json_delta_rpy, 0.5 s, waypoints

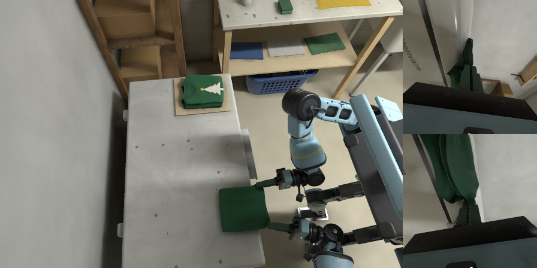R 511 -85 878, 98 5 -20, 20 4 98, 4. L 496 73 878, 96 -27 -6, 2 -14 99, 3. Base. Camera 744 237 1940, -2 -48 -88, -100 9 -3

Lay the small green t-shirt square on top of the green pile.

{"right": {"position": {"x": 1.7, "y": 0.2, "z": 11.9}, "rotation": {"roll": 0.0, "pitch": 1.9, "yaw": 0.0}, "grip": 0.00}, "left": {"position": {"x": 2.6, "y": 0.2, "z": 12.4}, "rotation": {"roll": 0.0, "pitch": 2.6, "yaw": -0.2}, "grip": 0.05}, "base": {"forward": -0.2, "left": 0.0, "turn_left": 0.0}}
